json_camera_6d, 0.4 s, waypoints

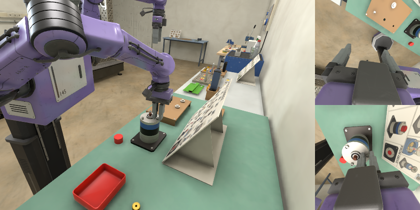R 2 46 676, -6 88 46, 93 22 -29, 15. L -3 -375 942, -7 88 46, -17 45 -88, 94. Base. Camera 488, 7 -88 -46
{"right": {"position": [0.002, 0.046, 0.676], "rotation": [0.355, -0.413, 0.839, 0.933, 0.216, -0.288], "gripper": 0.015}, "left": {"position": [-0.003, -0.375, 0.942], "rotation": [0.983, 0.137, -0.123, -0.172, 0.446, -0.879], "gripper": 0.094}, "base": [0.000, 0.000, 0.000]}

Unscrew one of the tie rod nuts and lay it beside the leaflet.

{"right": {"position": [0.002, 0.048, 0.677], "rotation": [0.388, -0.405, 0.828, 0.919, 0.231, -0.318], "gripper": 0.000}, "left": {"position": [-0.003, -0.375, 0.942], "rotation": [0.983, 0.137, -0.123, -0.172, 0.445, -0.879], "gripper": 0.094}, "base": [0.000, 0.000, 0.000]}
